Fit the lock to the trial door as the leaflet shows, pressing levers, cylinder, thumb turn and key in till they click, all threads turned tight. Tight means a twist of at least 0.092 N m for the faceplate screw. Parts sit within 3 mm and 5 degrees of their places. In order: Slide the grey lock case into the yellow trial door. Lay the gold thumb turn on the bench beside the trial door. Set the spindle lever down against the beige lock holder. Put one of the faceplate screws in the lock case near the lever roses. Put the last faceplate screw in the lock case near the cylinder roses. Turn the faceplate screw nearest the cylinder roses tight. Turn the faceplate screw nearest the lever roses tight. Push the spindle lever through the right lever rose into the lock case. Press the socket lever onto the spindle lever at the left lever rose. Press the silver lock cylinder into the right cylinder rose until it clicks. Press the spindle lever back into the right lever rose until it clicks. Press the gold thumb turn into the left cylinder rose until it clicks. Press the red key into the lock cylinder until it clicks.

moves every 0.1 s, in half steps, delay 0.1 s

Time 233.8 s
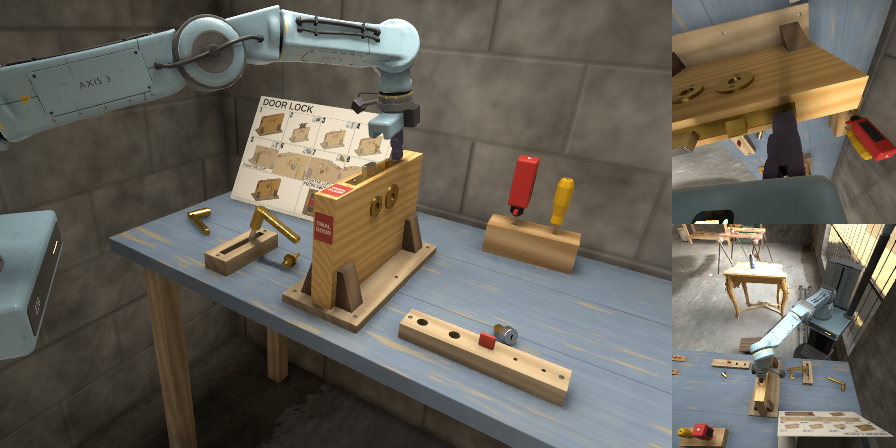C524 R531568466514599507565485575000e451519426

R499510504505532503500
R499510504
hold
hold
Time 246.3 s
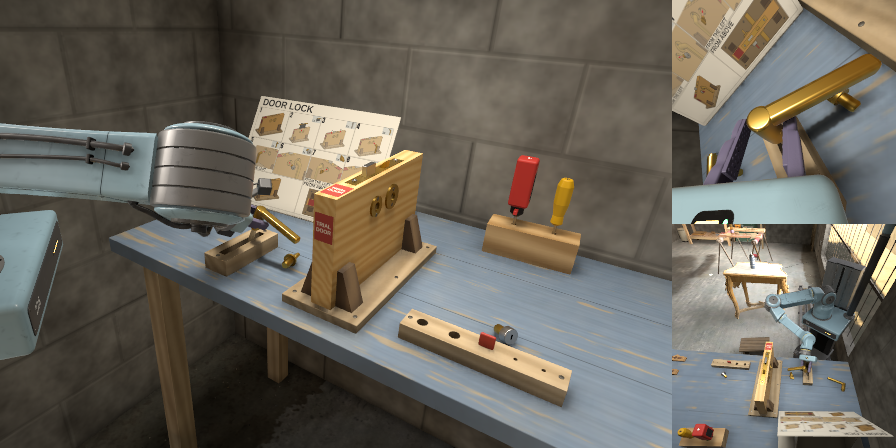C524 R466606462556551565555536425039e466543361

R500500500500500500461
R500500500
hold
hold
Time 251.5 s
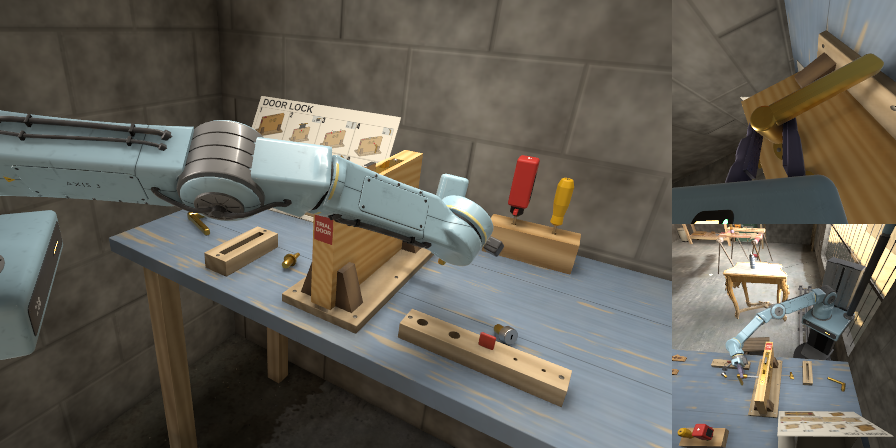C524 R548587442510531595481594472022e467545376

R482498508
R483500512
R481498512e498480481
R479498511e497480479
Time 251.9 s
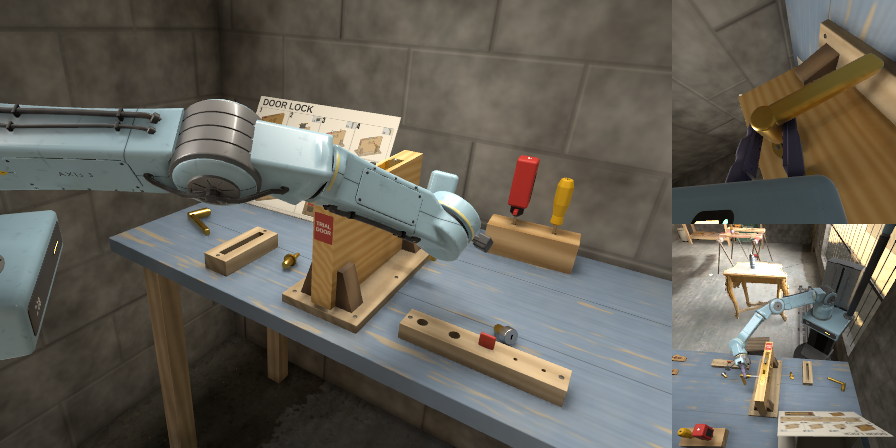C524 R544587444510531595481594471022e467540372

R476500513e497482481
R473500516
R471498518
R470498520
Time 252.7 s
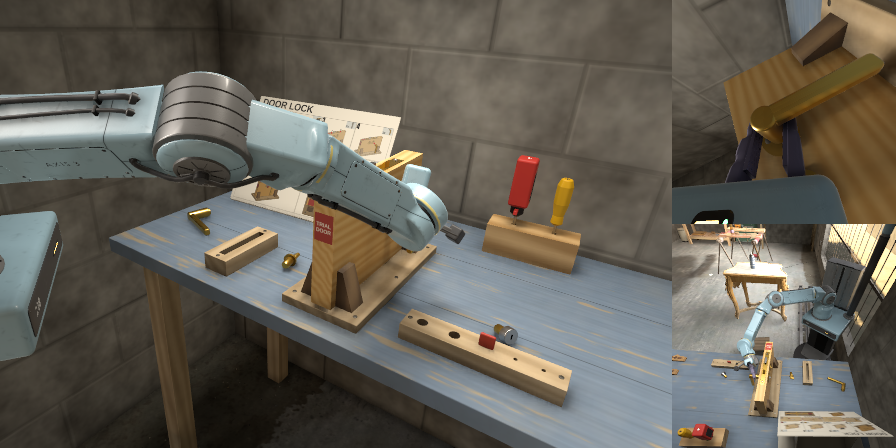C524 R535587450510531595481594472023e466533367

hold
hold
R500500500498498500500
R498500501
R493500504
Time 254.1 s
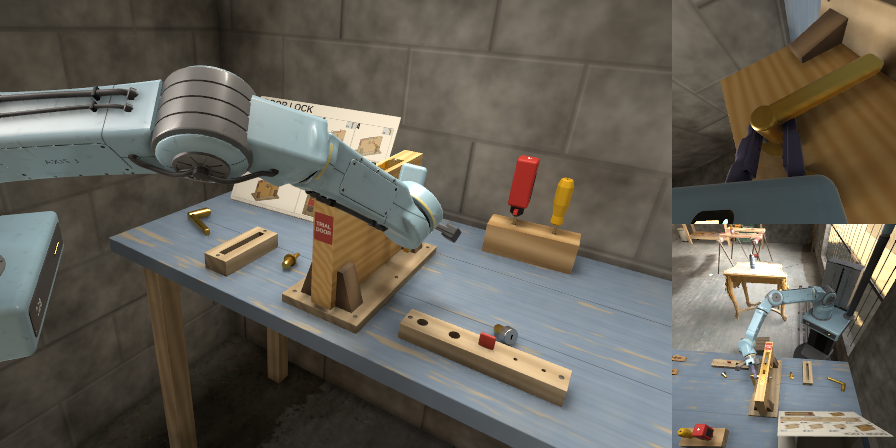C524 R534587451511531594481594471023e465531366

hold
hold
R485500509
R493500504
R500500500
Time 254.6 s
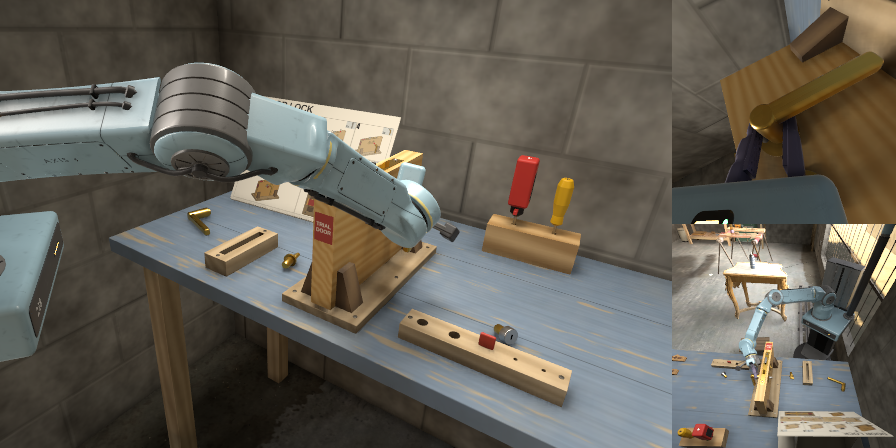C524 R534587451511532594481594471023e465531367

R505500497
hold
hold
R502500499500500500510
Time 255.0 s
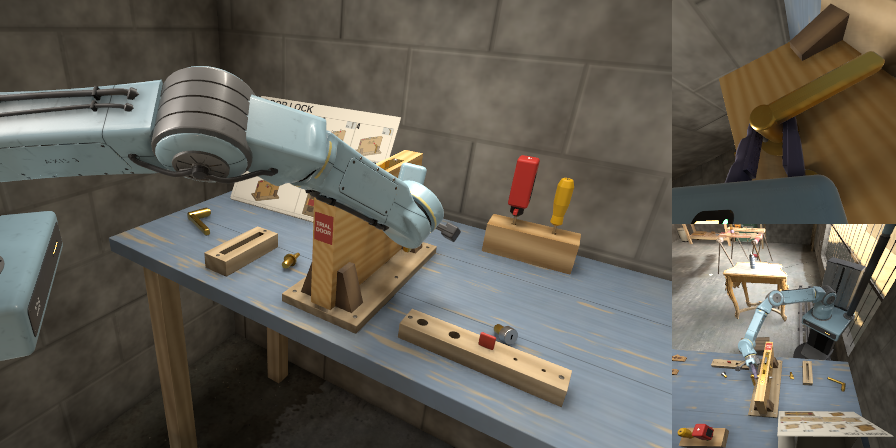C524 R533587451509531595481594471023e466532367

R500500500
R498502500
R498500493
R496490464
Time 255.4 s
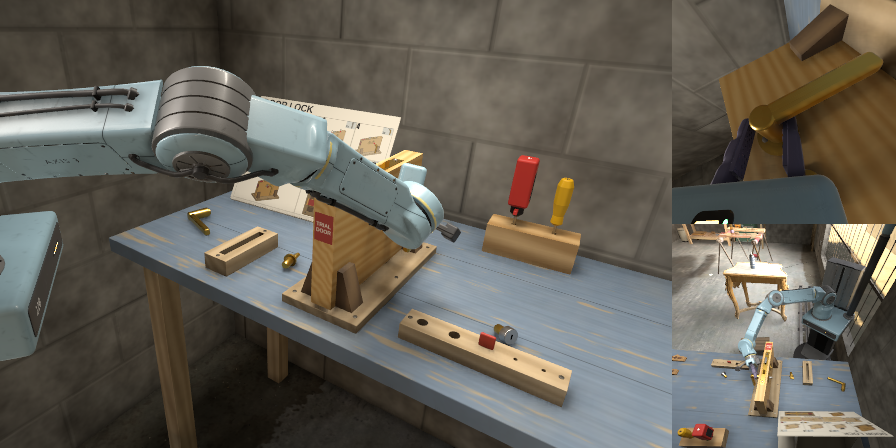C524 R533587451509531594481594471033e466531367

R494482439
R495484452
hold
R500500502
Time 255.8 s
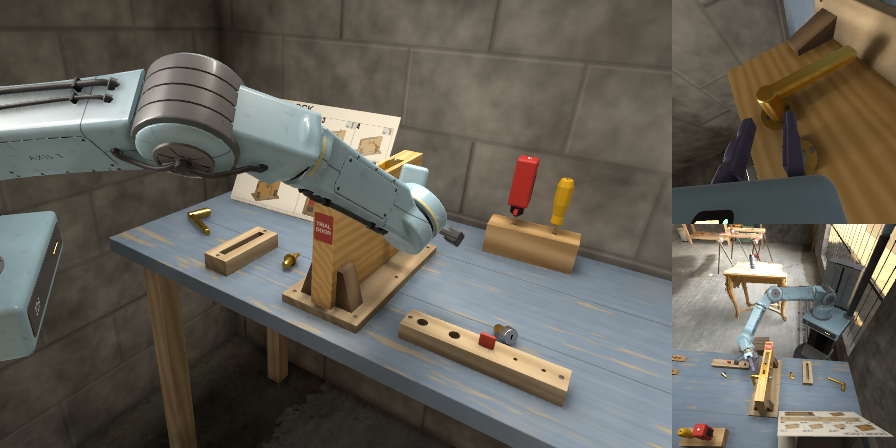C524 R533584442510531594481594471033e464528360

hold
R498492500499500498500
R498454501496502491500e491462487
R495412505494504482503e480428483
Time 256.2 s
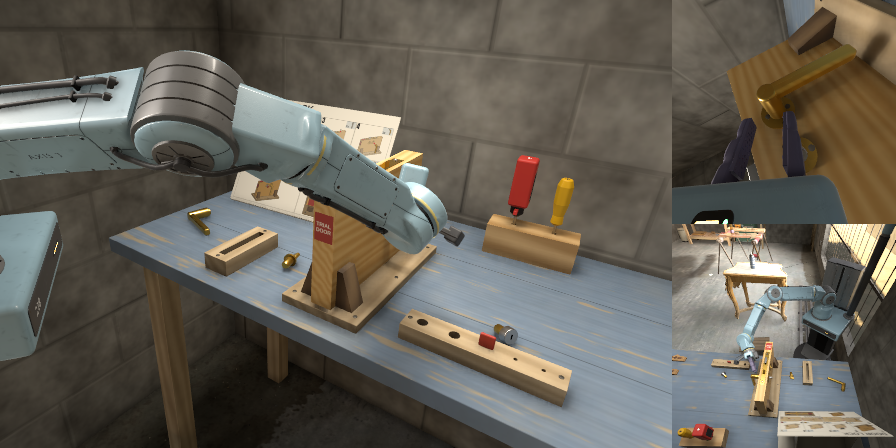C524 R532583442510532594482594470033e463524359

R486392507492504475500e471410483
R479396511490504475500
R469398517490504475500
R459402523488504472503
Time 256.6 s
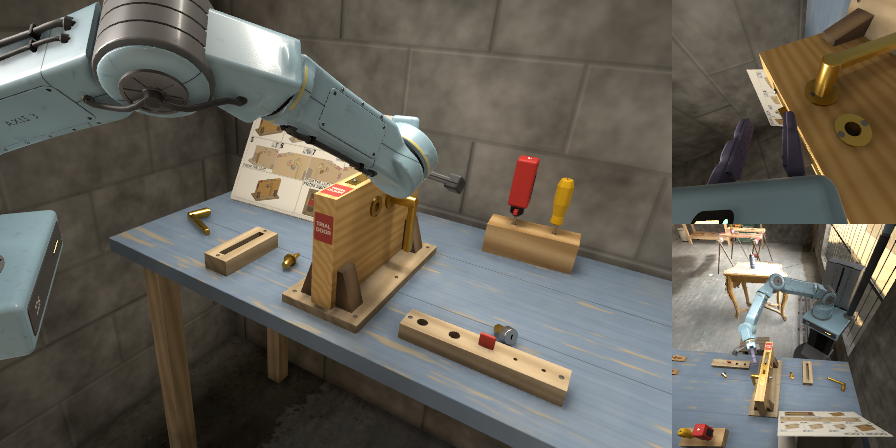C524 R529560444519535592498593464036e456504356

R450412529486504472500
R440420533484502471500
R428430540484502471500e450434492
R422442543484502471500e455446489
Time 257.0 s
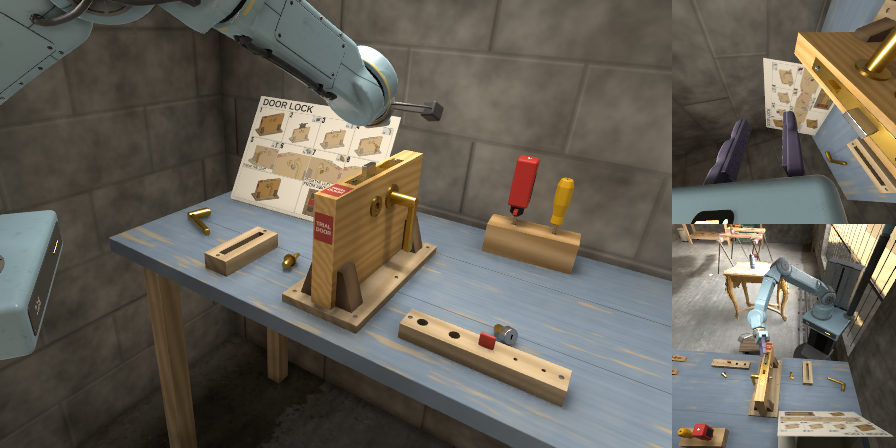C524 R518541451529540587517588455039e445487355

R415458545482502473500e463456493
R411470550482502473500
R407484551482502473500
R408500549481502477500
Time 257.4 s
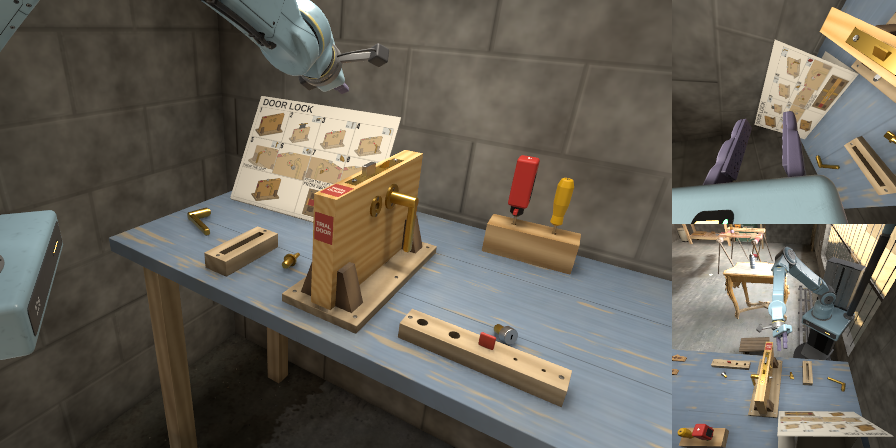C524 R501533460538543582531577445039e439480354

R407512551481500479500e498490526
R407520551481500479500e503494538
R412532548482500479500e504492552
R412540548482500481500e502488566
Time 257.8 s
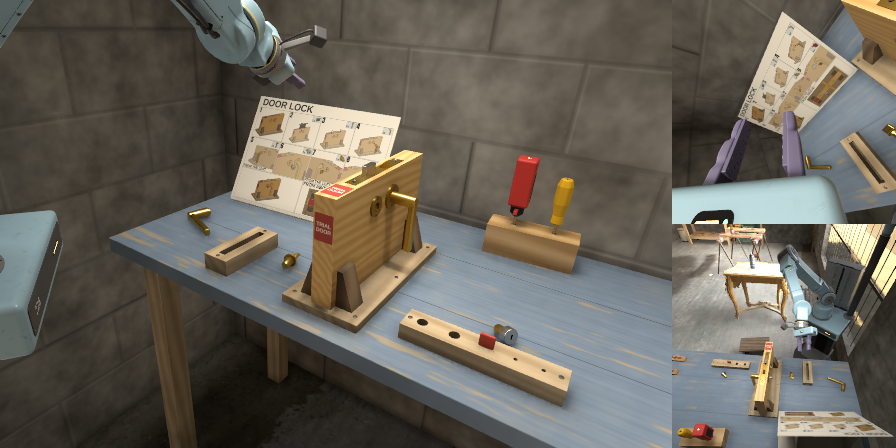C524 R481534471546547575542562434039e438478360

R414548547481500483500e505492580
R420554542483500484500e506496586
R422560541483500486500e506504594
R426566540483500486500e504514600
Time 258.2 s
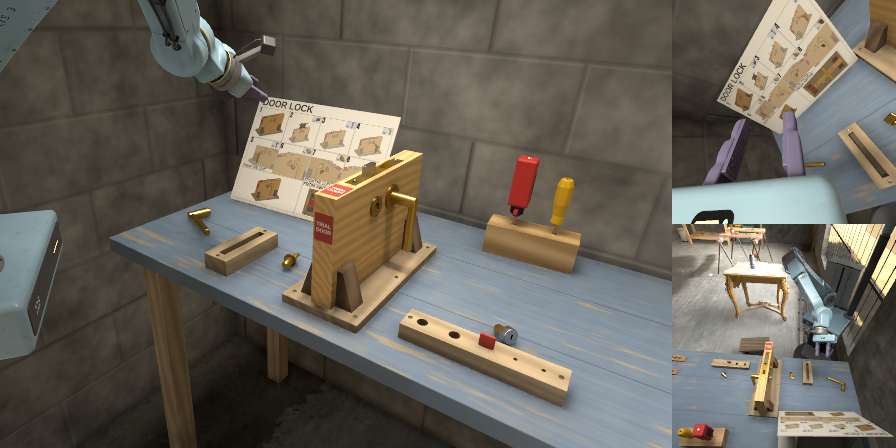C524 R462545481553550569550547427039e439476376

R428572540484500488500
R436570536486500488500
R460544521491500494500
R486514507497500497500
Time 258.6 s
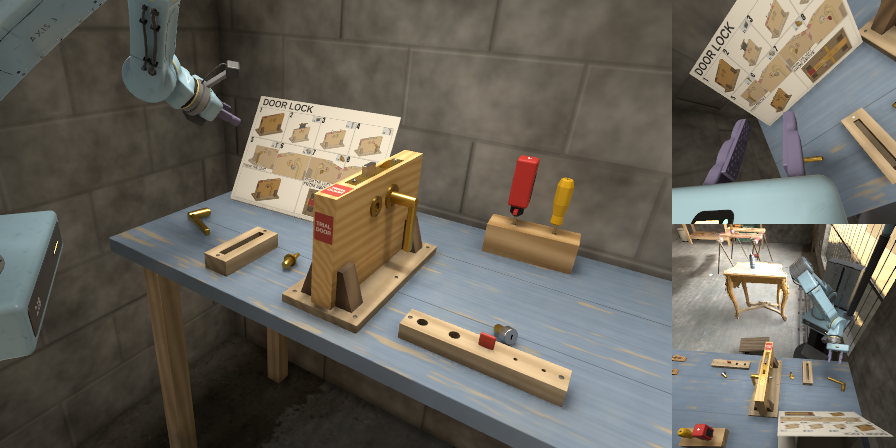C524 R447560490558552563554533423039e441481398

hold
hold
hold
hold
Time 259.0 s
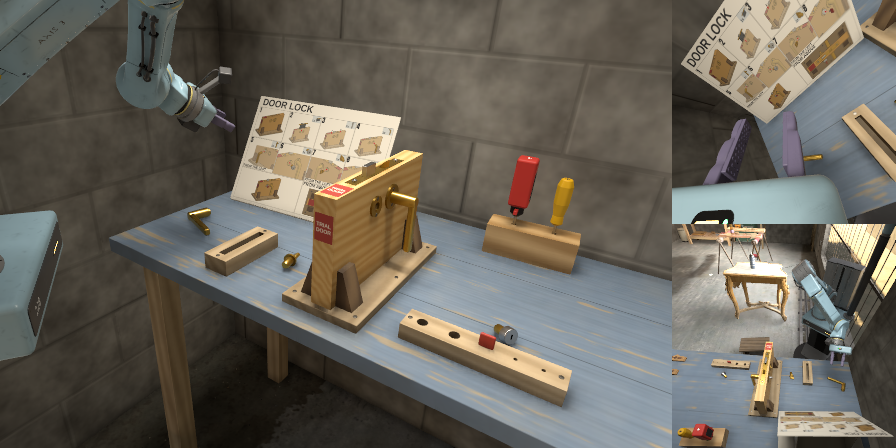C524 R445562491558553562554531422039e440482401

R500504502
R499508506e513516505
R498512508e518524509
R498516510499500498500e519528513
R494520515e520536517
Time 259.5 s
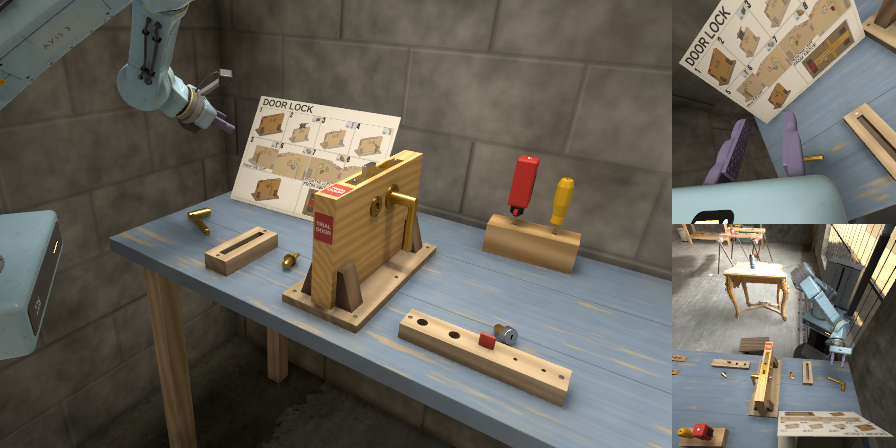C524 R445564492559553562554531422039e444486403

R494526517e524542520
R494530517499500498500e525548523
R491532518e526556527
R489536520497500497500e526562529
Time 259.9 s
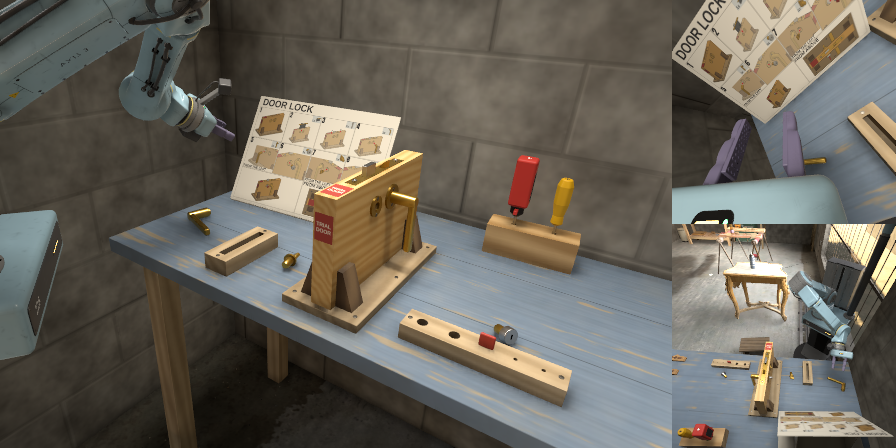C524 R443570495559552561555529422039e449496408

R487540519497500497500e526568529
R483544518497500497500e523574530
R481546518495500495500e518576535
R479548518493500494500e516580535
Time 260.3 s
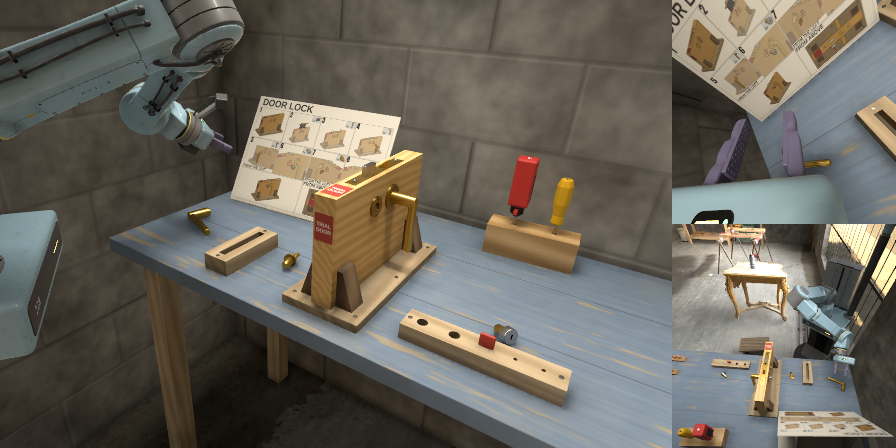C524 R441577499560553560555526421039e453508413

R475552517493500496500e512584536
R474552514493500496500e508586533
R472552514493500496500e502586533
R470552511493500496500e499586531
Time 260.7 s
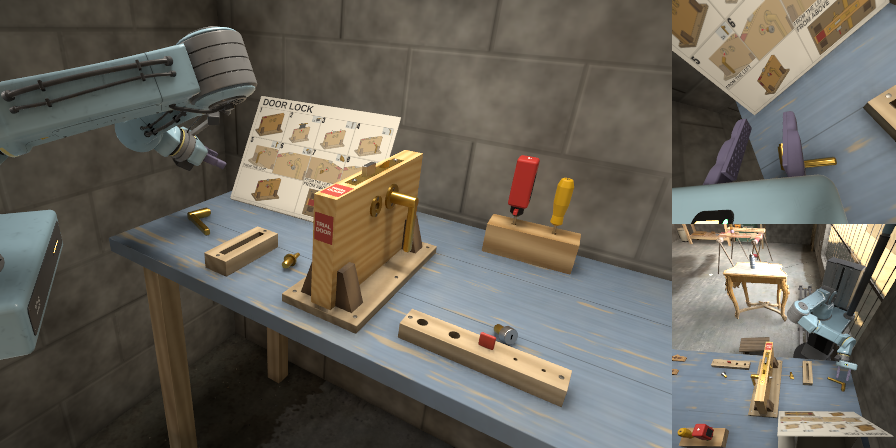C524 R435589503562554557556520420039e456526421

R469550509491500496500e495584530
R469548507491500496500e494576525
R468546504491498496500
R468544503491498496500e487570521
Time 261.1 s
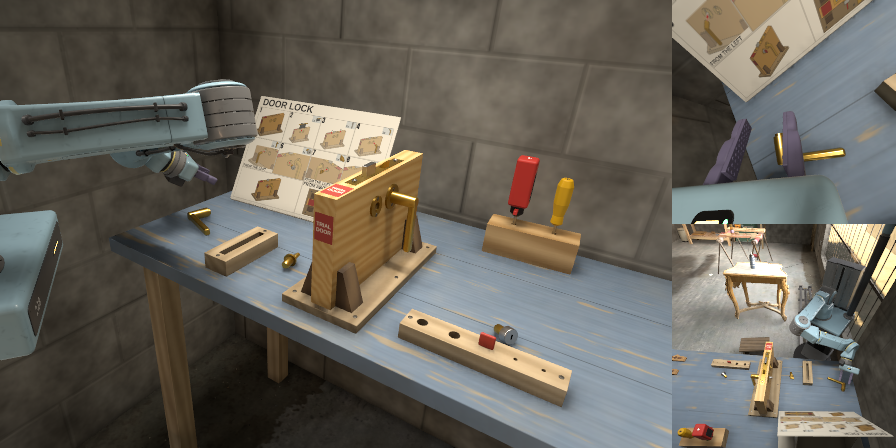C524 R428601505564556553557512419039e454546429

R470538503493498496500e488576514
R477536501493498496500e487564511
R477530501493498496500e487550511
R480526499495498497500e487542509
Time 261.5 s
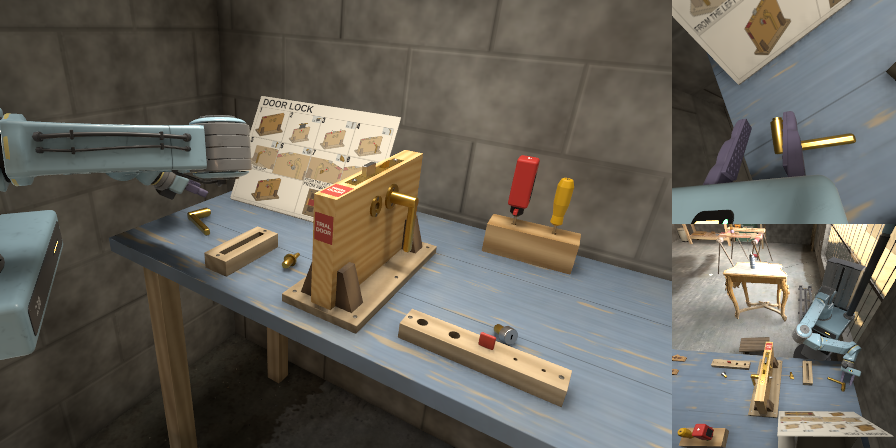C524 R423608505565557550558505419039e452557431

R484518498497498497500e490532506
R488514499e493522504
R494508501498500500500e495514503
Re498504501
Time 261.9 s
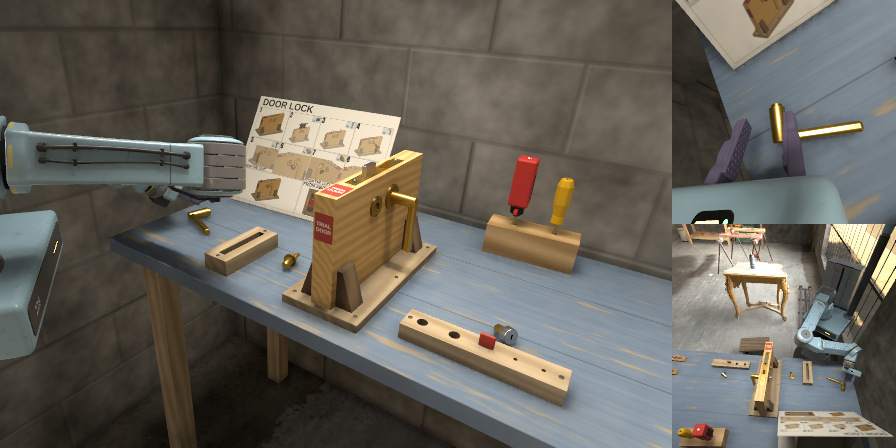C524 R419613505565557549559502420039e450565432

hold
R500500500
hold
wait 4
R505516503498500501500
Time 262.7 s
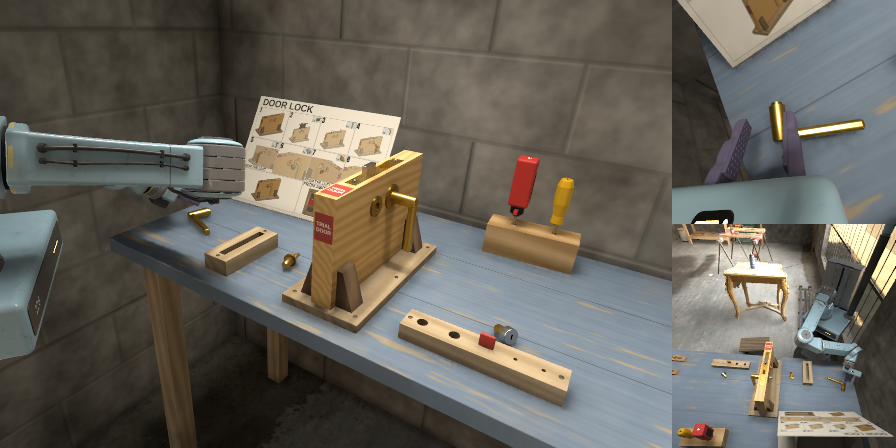C524 R418613505565558549559501420039e450565432

R510534509
R514540510
R512538509
R511530507
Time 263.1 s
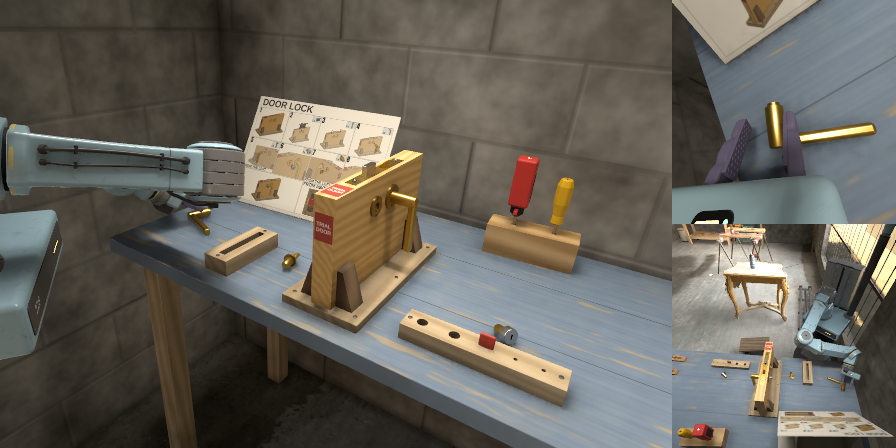C524 R421620506565559548559501419039e449568432

R507522506
R501510504
R499508504500500502461
hold
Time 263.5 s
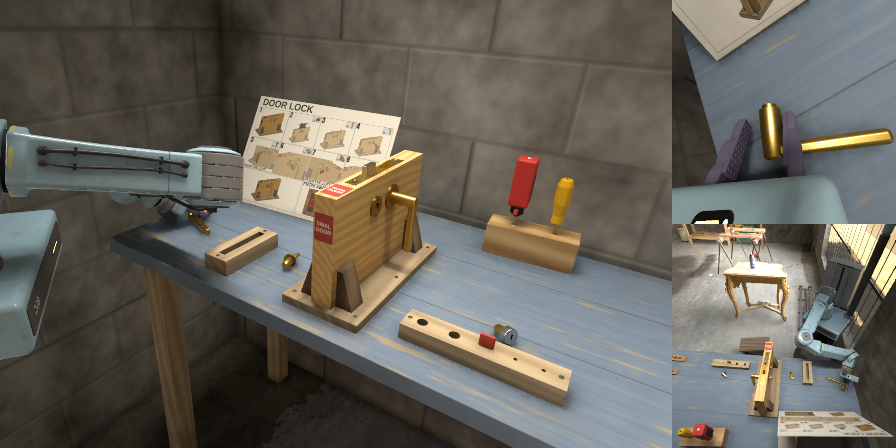C524 R422623507565558548559501420039e449569432

R499508504
hold
hold
hold
